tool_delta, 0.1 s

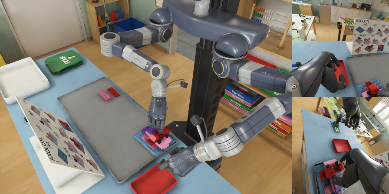R 38 750 645, 0 100 0, -13 0 -99, 33, tips 15 14 124, 15 79 125, 6 43 74, -10 40 66, -21 39 60. L 46 699 449, -40 73 56, 74 -10 66, 15, tips 17 -26 107, 17 -67 108, 6 -44 74, -10 -40 66, -22 -39 59. Base. Camera 1649, -3 67 74, 100 4 0

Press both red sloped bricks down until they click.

R498502500500499518501t500500500i500500500m500500500r500500500l500500500 L500500500500500500501t500501500i500500500m500500499r500500500l500500500 B500500500
